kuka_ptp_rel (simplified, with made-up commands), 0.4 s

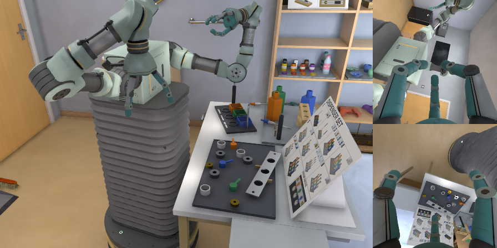R joints 169 73 -127 113 -129 165 57, 278 -419 1175, 0 0 -100, 0 100 0, 142, tips 0 -82 147, 71 41 147, -71 41 147. L joints 74 5 16 103 -101 141 -6, 311 129 1304, -55 -83 -12, 52 -45 73, 32, tips 0 24 147, 21 -12 147, -21 -12 147. Torso joints 315. Base. Camera 726 -1138 1537, -35 81 -47, 92 38 -2

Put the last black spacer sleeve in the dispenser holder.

R: PTP_REL {A1 0.23, A2 0.04, A3 -0.26, A4 -0.08, A5 -0.11, A6 0.07, A7 -0.23}
L: PTP_REL {A1 3.94, A2 15.94, A3 -27.83, A4 -10.83, A5 -2.95, A6 2.18, A7 -30.42}
L: GRIP(31.5)
